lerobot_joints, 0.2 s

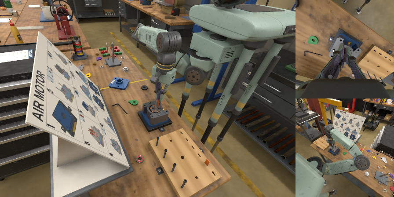R joints 59 107 -56 133 -54 100 55, 495 73 97, 0 1 -100, -49 87 1, 3. Torso joints 613. Base. Camera 812 504 524, -39 -66 -64, -89 46 7
{"j1.pos": 58.6, "j2.pos": 107.1, "j3.pos": -55.9, "j4.pos": 133.4, "j5.pos": -53.7, "j6.pos": 100.3, "j7.pos": 54.5, "grip.pos": 2, "t1.pos": 613.5, "forward.pos": 0.0, "left.pos": 0.0, "turn_left.pos": 0.0}

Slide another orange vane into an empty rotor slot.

{"j1.pos": 58.7, "j2.pos": 106.9, "j3.pos": -56.3, "j4.pos": 133.7, "j5.pos": -54.2, "j6.pos": 100.0, "j7.pos": 54.6, "grip.pos": 0, "t1.pos": 613.4, "forward.pos": 0.0, "left.pos": -0.1, "turn_left.pos": 0.0}
